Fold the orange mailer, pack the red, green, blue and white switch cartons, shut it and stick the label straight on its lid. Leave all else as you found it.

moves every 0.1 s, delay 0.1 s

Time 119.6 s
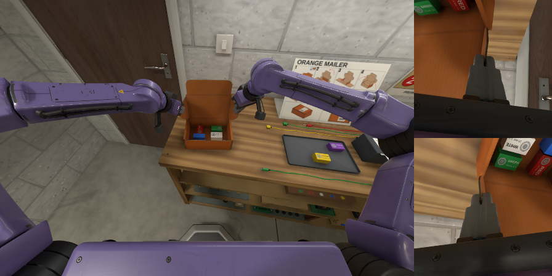C552 R532598363486591540405500467002e606549291 L476598364521574564405500531002e406528280 E500552

R482500497501539500500 L515501498501461500500
R487504494509528501500 L511505494509472499500
R493509488518515501500 L506509488518485499500
R497513483525506500500e511498492 L502513484525495500500e529490498
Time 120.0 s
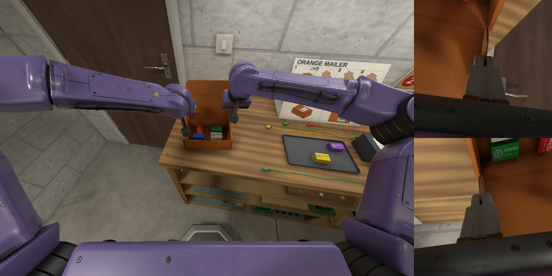C552 R527598361503588547400499507002e598542292 L480599362494570571400501492002e425518281 E500552

R499516481527501500500 L500515482527498500500e527498504
R500518483528500500500 L500517484528499500500e529505513
R500520485528500500500 L500518486529500500500e526518524
R501520486528499500500 L501519488528502501500e499545541
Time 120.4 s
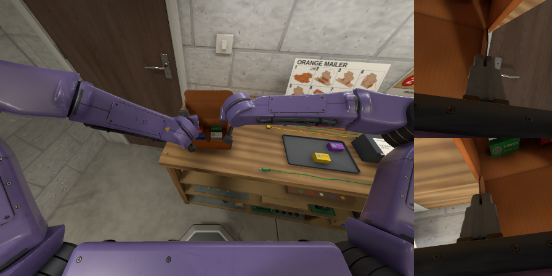C552 R527603356504570572400497509002e602544292 L481604357493546589401504490002e433519284 E500552

R501520487526497499500 L501518489526503502500e466578552
R500515491520497499500 L500514492520503502500e459576543
R499509495 Le470551524
hold
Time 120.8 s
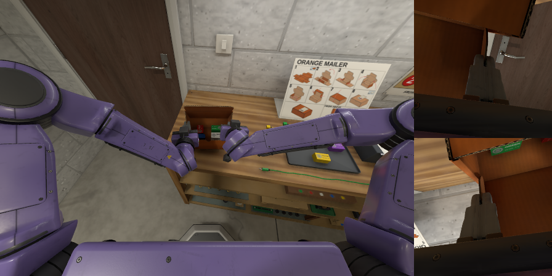C552 R528609352503547588400496506002e601548293 L481609353495520598400505494002e424540297 E500552

hold
hold
L500499501
hold
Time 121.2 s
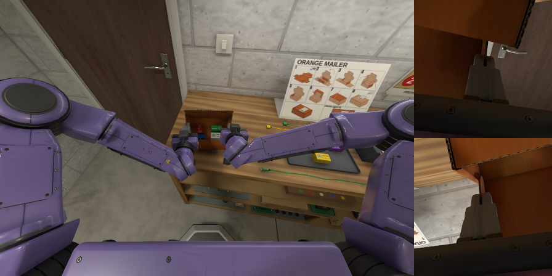C552 R527610351503545589400496505002e601548294 L481609353495518598400504494002e422541298 E500552

hold
R500498496500499500523
R501493485
R504485476497498498500
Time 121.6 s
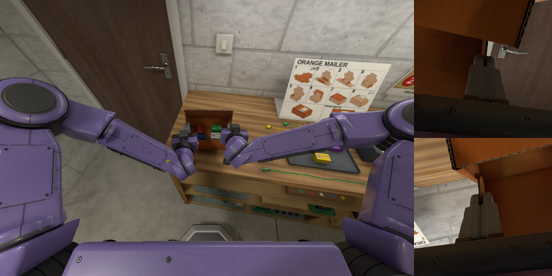C552 R528609350503546589400496505025e602548293 L481609353496519598400504495002e422541298 E500552

R508476474492493492500
R513470479484485484530e527474463
R517465486477478476500e530468454 L500500500501499500500
R519461492471472471500e526473455
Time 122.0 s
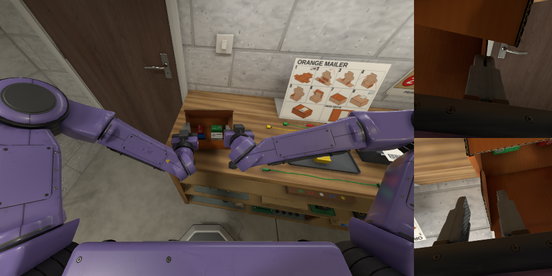C552 R531602343500555584400507495055e609540283 L481609353496518598400504495002e423541298 E500552

R518457496468467468500e517479465 L500500500
R512454501466463468500e503484483
R497453511466457472500e484486505
R483454521467453476500e465487525
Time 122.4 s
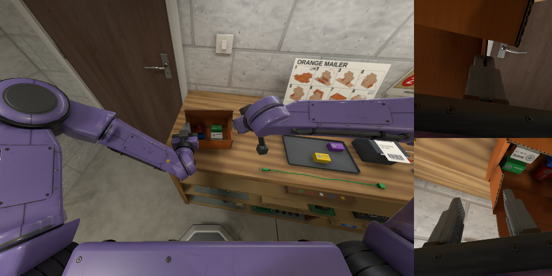C552 R536589342499580560417533455055e612534276 L481609353495518598400504494002e422542298 E500552

R473455528467451479500e447488538
R467459530468451482500e432491544
R457473525472456487500e425498544
R448488519476462492500e422506540
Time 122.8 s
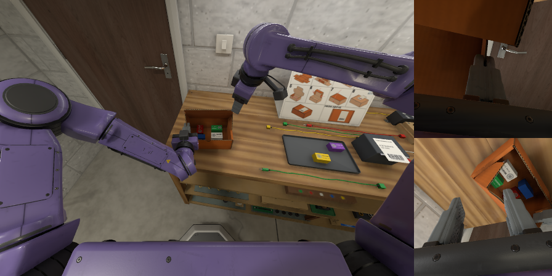C552 R529575351499597524462522410055e592531289 L481610353495518598400504494002e423542298 E500552

R444503514481469495500e424513534
R447513511485475497500e431518526
R459524508491484499500e452520519
R474532503
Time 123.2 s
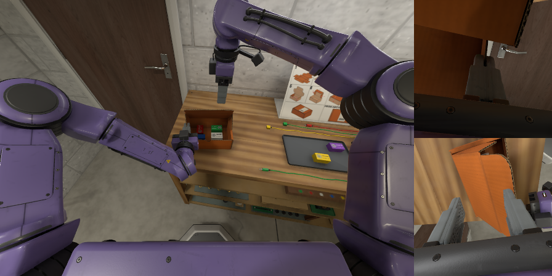C552 R511575356500600502496502400055e570536298 L481610353495518598400504494002e423542298 E500552

R487532494501497500500
R496529486504499500500
R499527482506500500500
R500530484507500500500
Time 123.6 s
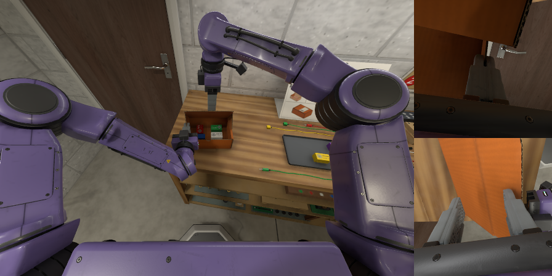C552 R506585354500600502501502400055e572538299 L481610353495518598400504494002e423542298 E500552

R500534490507500500500e520508501
R500531495506500500500e515511503
R500516496e510506501
R500501495 L501499497500500500512
